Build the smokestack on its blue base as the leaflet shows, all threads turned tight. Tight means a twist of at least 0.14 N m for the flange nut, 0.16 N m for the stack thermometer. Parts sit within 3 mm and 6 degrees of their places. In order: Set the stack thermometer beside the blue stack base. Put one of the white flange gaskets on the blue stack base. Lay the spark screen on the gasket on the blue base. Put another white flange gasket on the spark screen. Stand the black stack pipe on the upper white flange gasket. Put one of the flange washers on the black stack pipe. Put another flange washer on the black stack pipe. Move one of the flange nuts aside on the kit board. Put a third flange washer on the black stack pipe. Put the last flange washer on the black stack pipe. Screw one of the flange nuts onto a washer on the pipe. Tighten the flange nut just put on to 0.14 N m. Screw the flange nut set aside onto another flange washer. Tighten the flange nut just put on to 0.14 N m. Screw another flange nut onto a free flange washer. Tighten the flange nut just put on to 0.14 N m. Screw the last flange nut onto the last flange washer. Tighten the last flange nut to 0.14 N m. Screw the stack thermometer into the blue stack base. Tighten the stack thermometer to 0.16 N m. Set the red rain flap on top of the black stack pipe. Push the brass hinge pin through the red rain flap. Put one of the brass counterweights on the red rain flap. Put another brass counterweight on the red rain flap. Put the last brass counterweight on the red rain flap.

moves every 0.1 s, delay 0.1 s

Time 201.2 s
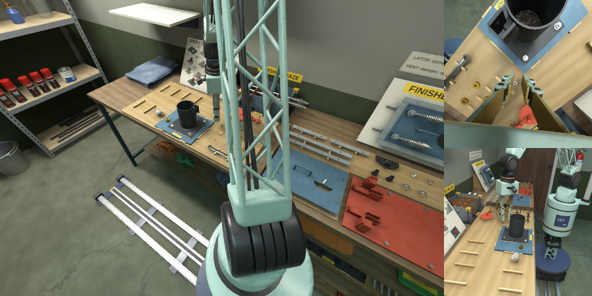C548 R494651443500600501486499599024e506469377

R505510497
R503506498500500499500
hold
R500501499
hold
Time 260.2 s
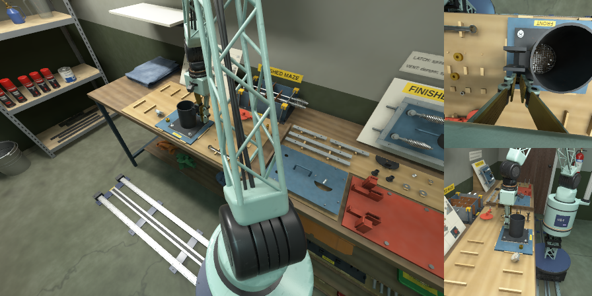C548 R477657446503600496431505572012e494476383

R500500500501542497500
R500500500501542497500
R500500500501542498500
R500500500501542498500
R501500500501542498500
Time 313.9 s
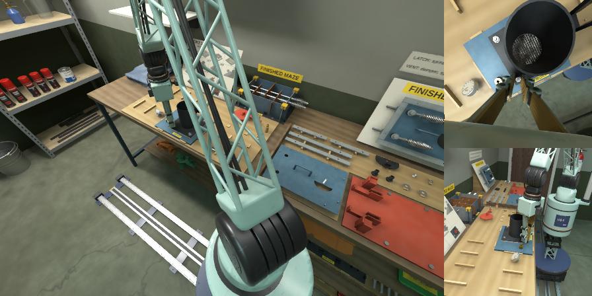C548 R435656436500600500543500410019e469477375

R500500500500458500500
R500500500499458500500
R500500500499458500500
R500500500500458500500
R500500500500458500500
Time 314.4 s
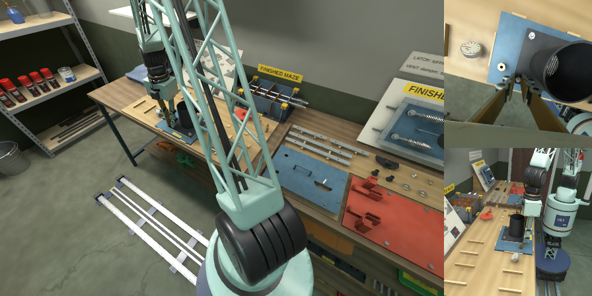C548 R435656436500600500596500473019e469477375

R500500500500458500500
R500500500500458500500
R500500499500458500500
R500500500500457500500
R500500501500457500500
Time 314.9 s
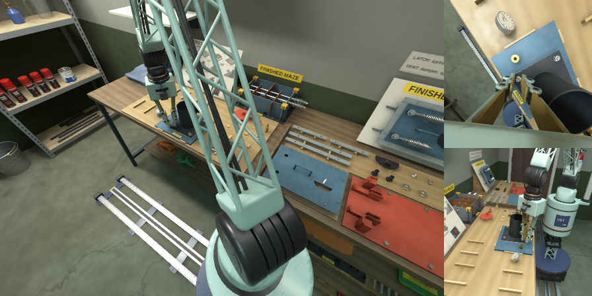C548 R434656436500600500588500548019e469477375

R500500500500458500500
R500500500500458500500
R500500500499458500500
R500500500499458500500
R500500500500458500500
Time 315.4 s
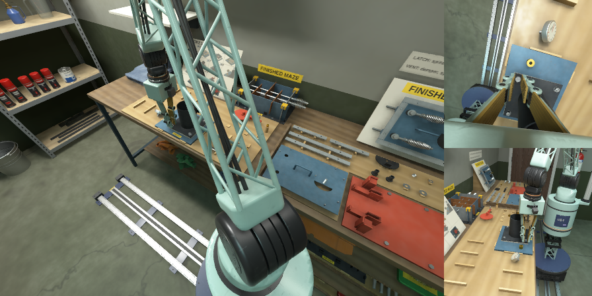C548 R434656437500600500529500596019e469477375

R500500500500458500500
R500499500500458500500
R500500500500458500500
R500500500500458500500
R500500500500458501500
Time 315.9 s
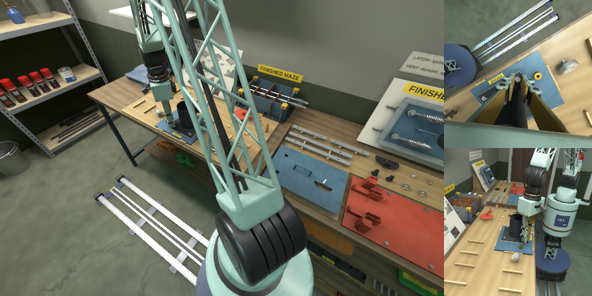C548 R434656437501600500454500589019e469477375

R500500500500458501500
R500500500500458500500
R500500500500457500500
R500501500500461500500
R500500500500477500500
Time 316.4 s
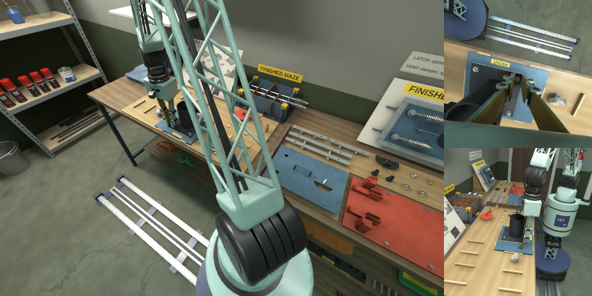C548 R434656436500600500405500533019e469477375

R500500500500492500500
R500500500
R500500500500501500481
hold
hold
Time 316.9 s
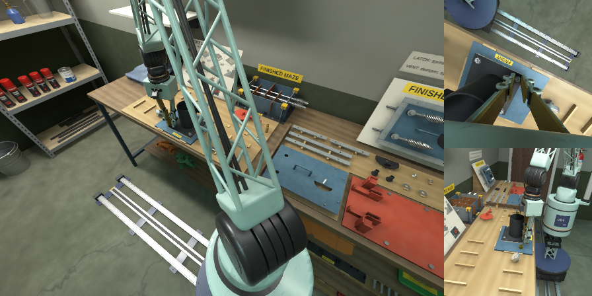C548 R435656436500600500403500526013e469477375

hold
hold
hold
R500500500500504500500
R500500500500519500500
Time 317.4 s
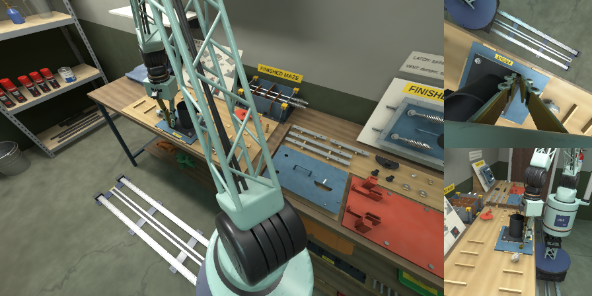C548 R435656436500600500404500528012e469477375

R500500500500534500500
R499500500500541500500
R499500500500542500500
R499500500500542500500
R500500500500542500500
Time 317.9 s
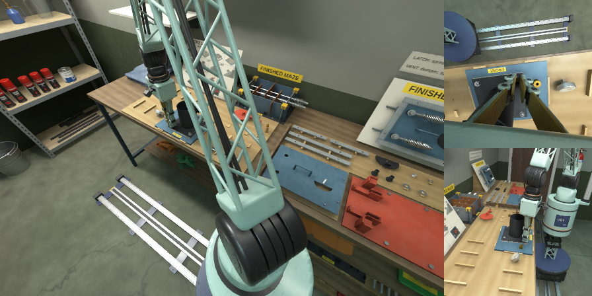C548 R435656436500600500445500584012e469477375

R500500500500542500500
R499500500500543500500
R499500500500543500500
R499500500500542500500
R500500500500542500500
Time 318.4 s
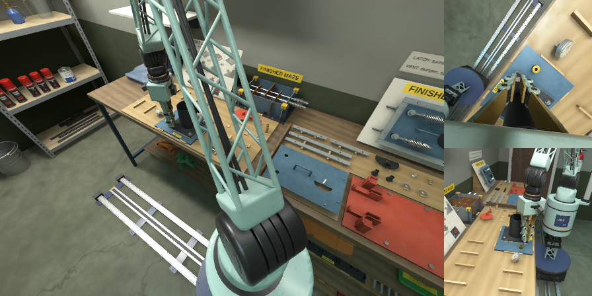C548 R435656436500600500519500598012e469477375

R499500500500542500500
R499500500500542500500
R499500500500542500500
R500500500500543500500
R500500500500543500500
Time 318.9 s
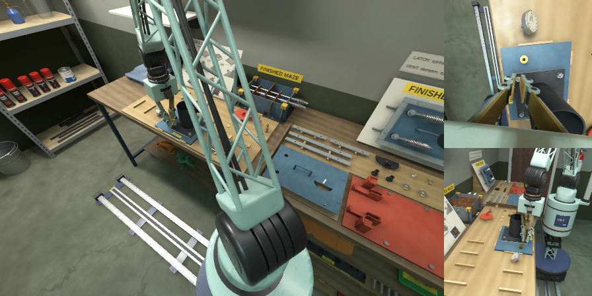C548 R435656436501600500583499556012e469477375

R500500500500542500500
R499500500500542500500
R499500500500542500500
R500500500500542500500
R500500500500543500500
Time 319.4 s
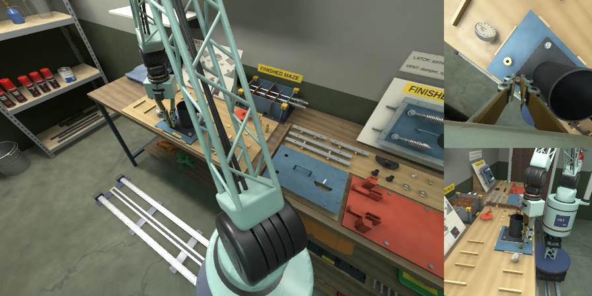C548 R435656436501600500599499483012e469478375

R500500500500543500500
R499500500501543500500
R499500500501543500500
R499500500500543500500
R500500500500540501500
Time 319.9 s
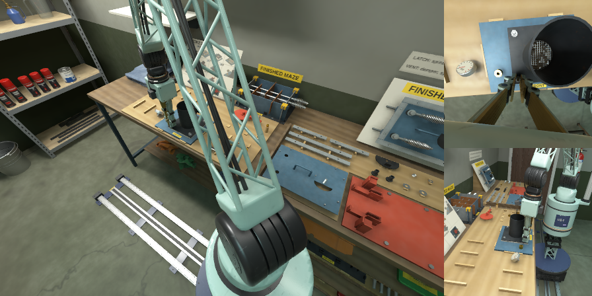C548 R434657436501600500558499419012e469478375

R500500500500531501500
R500500500500521500500
R499500500500511500500
hold
hold
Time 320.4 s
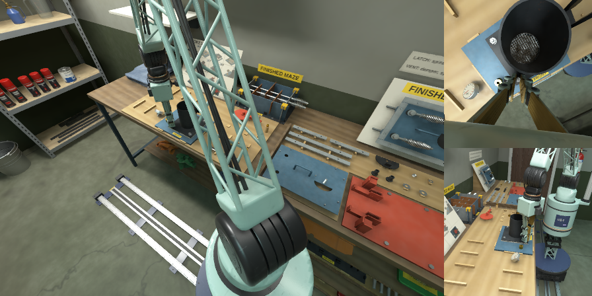C548 R434657436500600500529500404012e469478375

R500500500500514500500
R500500500500525500500
R500500500500526500500
R499500500500520500500
R499500500500512500500
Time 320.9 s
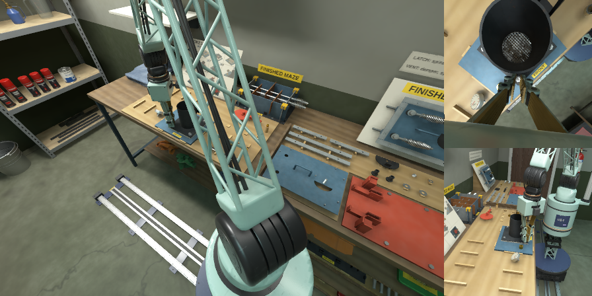C548 R435657436500600500501500400012e469478375

hold
hold
R500500500500501501510
R500500500501500500507
hold
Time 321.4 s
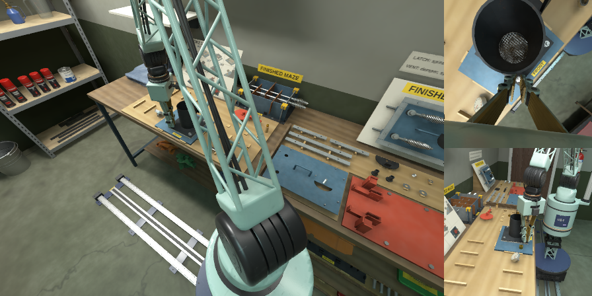C548 R434657436500600500494500400017e469477375

R499500500500501500500
hold
R500500500
hold
hold
R500490500
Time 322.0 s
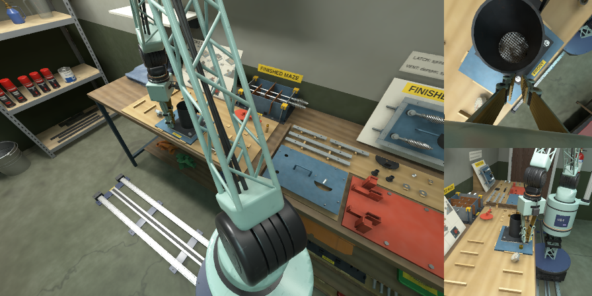C548 R434656436500600500493500400019e469477375

R500481500500498500500
R500479500500492501500
R499484502500484502500
R498486506499475502500
R497485510498468502500
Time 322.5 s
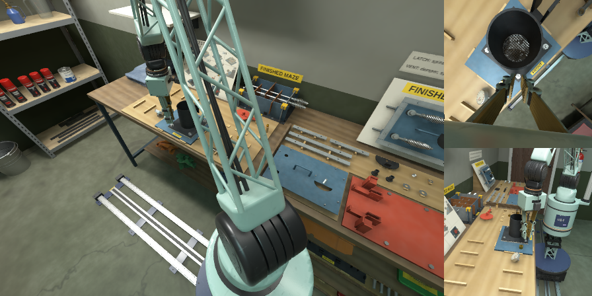C548 R434648437498600500510500400019e472473371

R496489511496466502500
R497495509494466503500
R496499509494466504500
R496501512495465505500
R495501514496465506500
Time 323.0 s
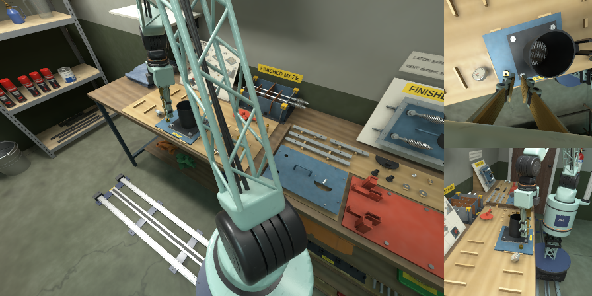C548 R432644442496599490566495425019e473477377

R494502516496466508500
R494503517496466509500
R494502517497466510500
R494502516497466511500
R494502516498466512500
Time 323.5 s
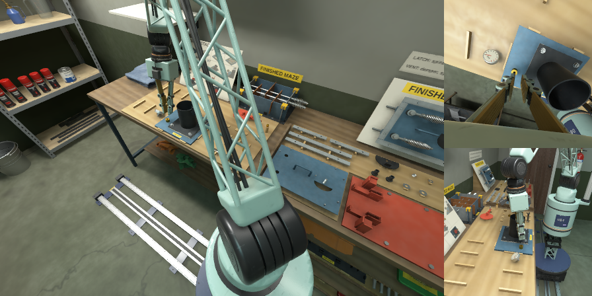C548 R429645449492598480596502473019e473484386

R494503516498466513540
R494502516499467514540
R494502516500467515540
R494502516500466517538
R493502517500466518500
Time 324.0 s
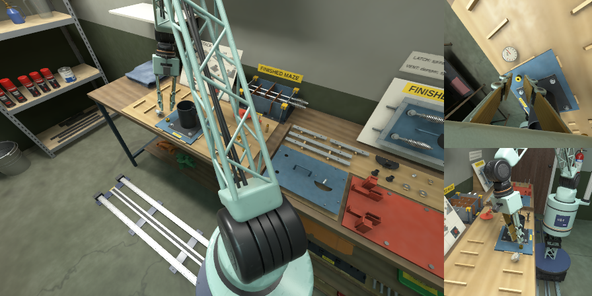C548 R426646459485594469588527538049e474497399

R494502517501466519500
R494502517503466520500
R493502517503466521500
R493503517504466522500
R494503517505466524500
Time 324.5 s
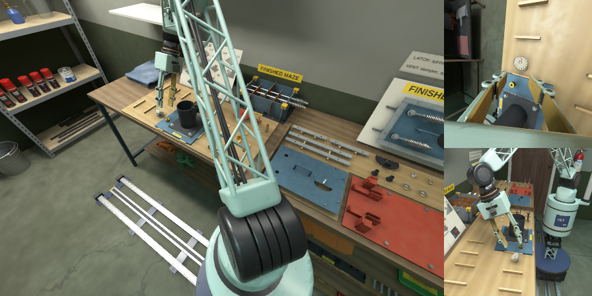C548 R422646468476588459535547581066e476510410

R495502514505467525500
R495502512505468525500
R495503508506468526500
R496504506506469527500
R492510503505471526500
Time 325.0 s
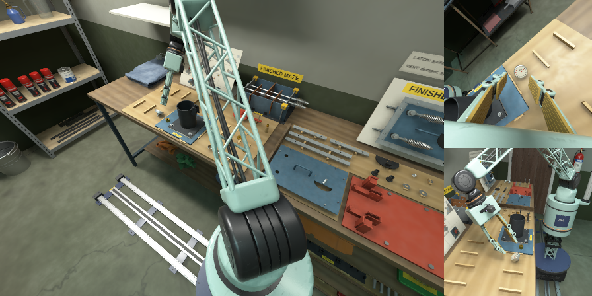C548 R419648474467580449462538584066e479524420

R488515501505473524500
R488515496503480518500
R493510495501488511500
R497505496500495506500
R499503497500498503500
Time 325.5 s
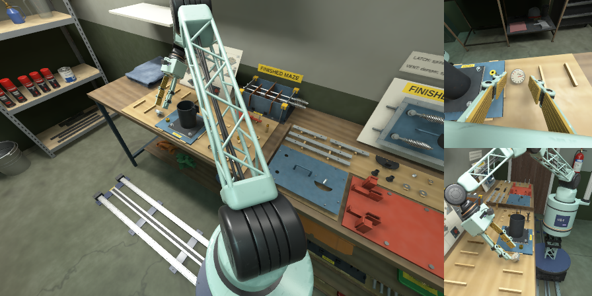C548 R415653473464571440425516564066e477536425

R500501498500499502500
hold
hold
hold
hold
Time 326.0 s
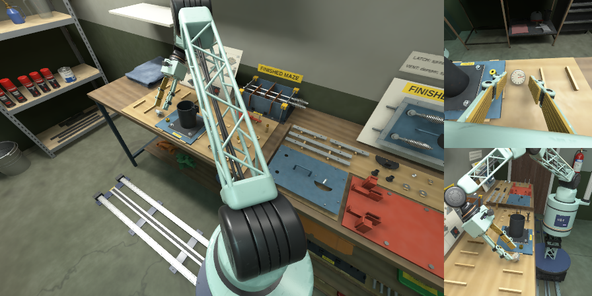C548 R415654473463570440424514563066e477537425

R499501500502498501492
R499502499504495504500
R498502498505492506500
R499503497506490508500
R498503497507488509500
R498503497506488510500
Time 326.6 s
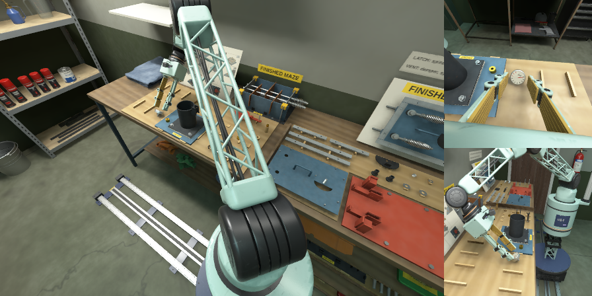C548 R414655472463571441416501554058e476535425

R497505496504491508500
R497508494502494505500
R496508492501497503500
R496508493
R497505496
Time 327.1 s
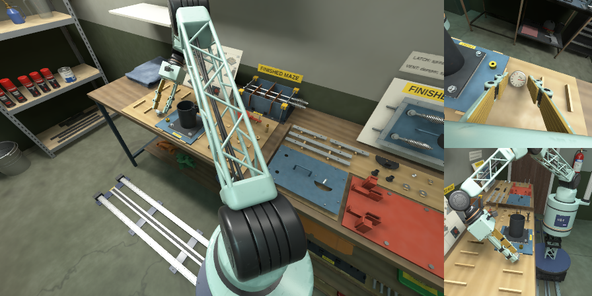C548 R413658469463571440410489542058e475536425

R499502498
hold
R501500500500500500487
R500500501
hold
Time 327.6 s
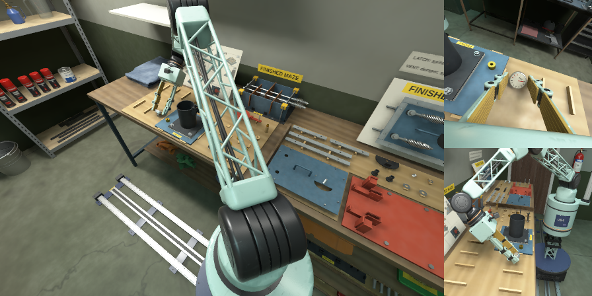C548 R412659468463571440410489543058e475536425

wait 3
R500500500500500500495
hold
hold
R500496500
R500491499
